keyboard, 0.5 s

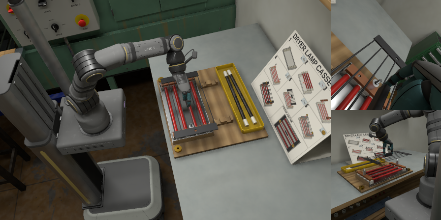R -33 853 732, 0 100 0, 18 0 -98, 38, tips 13 5 105, 13 72 106, 5 38 52. Base. Camera 1009, -11 78 62, 99 13 0

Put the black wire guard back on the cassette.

> a10 f21 w33 x15
